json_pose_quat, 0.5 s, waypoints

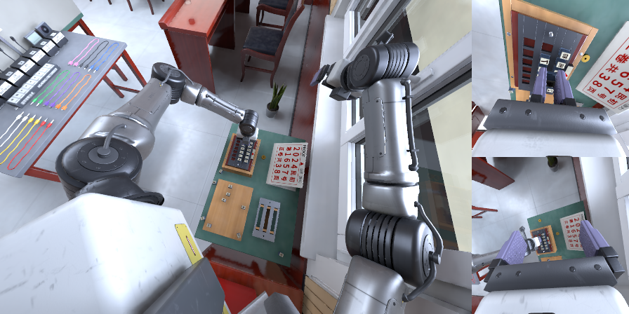R 633 206 517, 35 45 -82, 57 -80 -19, 94. L 442 338 149, 0 -1 -100, 72 -69 0, 16. Base. Head 57 68. Camera 191 48 874, 20 31 -93, 84 -54 0
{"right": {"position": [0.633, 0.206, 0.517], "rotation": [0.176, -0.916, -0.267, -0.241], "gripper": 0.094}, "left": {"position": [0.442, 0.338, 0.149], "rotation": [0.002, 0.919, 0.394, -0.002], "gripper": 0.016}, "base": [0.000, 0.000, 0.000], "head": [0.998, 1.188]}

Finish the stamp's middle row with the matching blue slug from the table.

{"right": {"position": [0.633, 0.206, 0.518]}, "left": {"position": [0.455, 0.368, 0.113], "rotation": [0.000, 0.934, 0.357, 0.001], "gripper": 0.007}}
